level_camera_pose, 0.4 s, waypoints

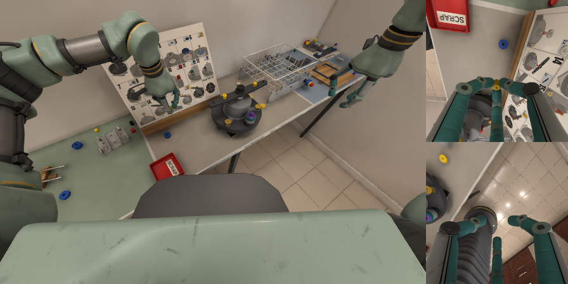R 414 307 362, 2 100 -1, 66 -2 -75, 45, tips 0 -30 146, 26 16 147, -26 15 146. L -164 389 401, 5 100 7, -95 3 32, 11, tips 0 13 146, 12 -7 146, -11 -7 146. Base. Camera 559, 0 85 53, 100 0 0
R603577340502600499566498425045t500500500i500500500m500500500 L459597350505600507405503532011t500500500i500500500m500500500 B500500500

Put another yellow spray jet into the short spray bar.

R604577341502600499566498425045 L466594351505600507405503532000t500492496i491506495m510506495
